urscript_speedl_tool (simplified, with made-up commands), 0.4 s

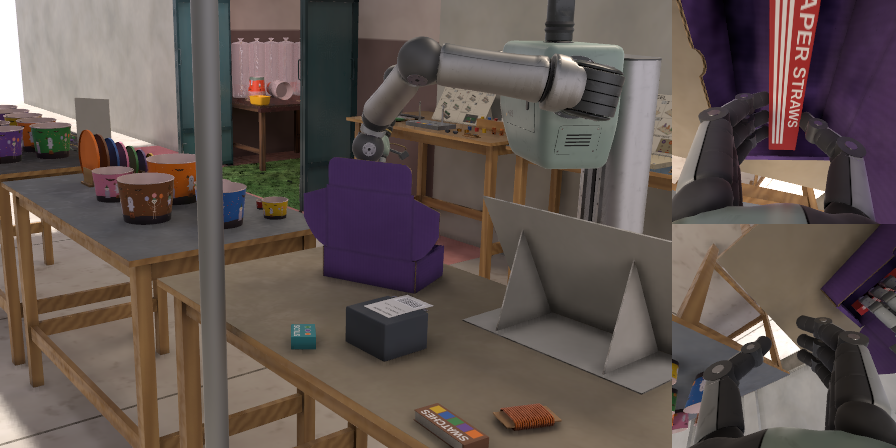R 77 454 2157, -32 90 -30, 22 -24 -95, 29, tips 0 -24 145, 23 23 147, 0 23 147, -23 23 147. L 76 546 1908, -2 100 -4, -51 -4 -86, 31, tips 0 25 144, 23 -23 147, 0 -23 146, -23 -23 146. Base. Camera 625, 0 25 97, 100 -1 0

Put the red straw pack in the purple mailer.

right: speedl(in_tool([-0.001, 0.000, 0.001, 0.00, 0.00, 0.00]), a=5)
right: rq_move(196)
right: set_thumb([0.000, 0.000, 0.000])
right: set_index([0.000, 0.000, 0.000])
right: set_middle([0.000, 0.000, 0.000])
right: set_ring([0.000, 0.000, 0.000])
left: speedl(in_tool([0.003, -0.005, 0.114, 0.00, 0.00, 0.00]), a=5)
left: rq_move(222)
left: set_thumb([0.000, 0.000, 0.000])
left: set_index([0.000, 0.000, 0.000])
left: set_middle([0.000, 0.000, 0.000])
left: set_ring([0.000, 0.000, 0.000])
set_base([0.000, 0.000, 0.000])
